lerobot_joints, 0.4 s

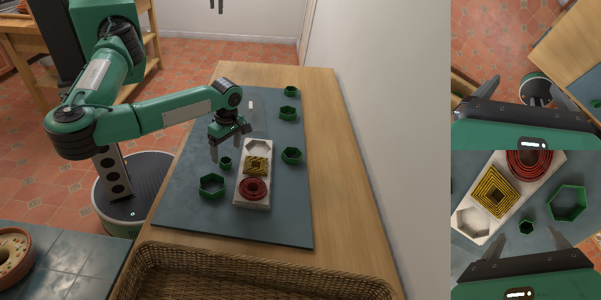R joints 102 115 -106 125 -98 88 -103, 292 -573 880, 0 0 -100, -92 -40 0, 91. L joints 110 49 -95 95 104 -98 46, 602 293 1080, 0 0 -100, 0 -100 0, 110. Torso joints 581. Base. Camera 42 -1161 1448, 29 69 -66, 92 -39 0
{"right_j1.pos": 101.9, "right_j2.pos": 115.0, "right_j3.pos": -106.5, "right_j4.pos": 124.9, "right_j5.pos": -97.7, "right_j6.pos": 88.2, "right_j7.pos": -102.7, "right_grip.pos": 83, "left_j1.pos": 109.6, "left_j2.pos": 49.4, "left_j3.pos": -95.5, "left_j4.pos": 94.7, "left_j5.pos": 103.5, "left_j6.pos": -98.3, "left_j7.pos": 45.6, "left_grip.pos": 100, "t1.pos": 580.5, "forward.pos": 0.0, "left.pos": 0.0, "turn_left.pos": 0.0}

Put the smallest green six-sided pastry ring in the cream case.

{"right_j1.pos": 100.7, "right_j2.pos": 114.8, "right_j3.pos": -108.6, "right_j4.pos": 124.6, "right_j5.pos": -99.0, "right_j6.pos": 85.3, "right_j7.pos": -102.6, "right_grip.pos": 43, "left_j1.pos": 109.6, "left_j2.pos": 49.4, "left_j3.pos": -95.5, "left_j4.pos": 94.7, "left_j5.pos": 103.5, "left_j6.pos": -98.3, "left_j7.pos": 45.6, "left_grip.pos": 100, "t1.pos": 580.5, "forward.pos": 0.0, "left.pos": 0.0, "turn_left.pos": 0.0}
